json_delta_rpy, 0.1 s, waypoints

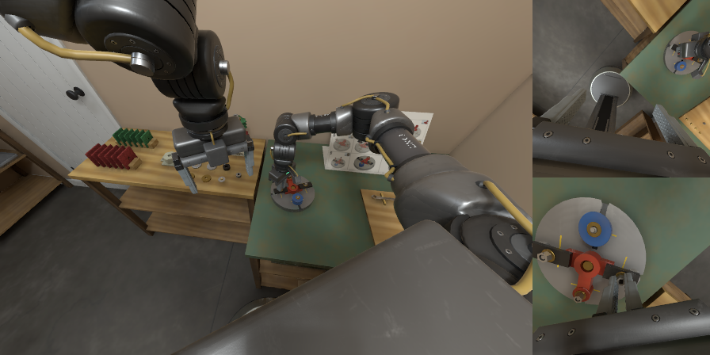R 529 -278 68, 0 0 -100, -36 93 0, 12. L 384 -45 389, 0 0 -100, 0 -100 0, 110. Base. Camera 122 -31 673, 60 -26 -76, -40 -92 0

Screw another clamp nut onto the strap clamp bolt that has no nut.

{"right": {"position": {"x": -1.3, "y": -0.3, "z": -0.6}, "rotation": {"roll": 0.1, "pitch": 0.1, "yaw": 0.5}, "grip": 0.20}, "left": {"position": {"x": 0.0, "y": -0.3, "z": -0.4}}, "base": {"forward": -0.1, "left": 0.0, "turn_left": 0.0}}
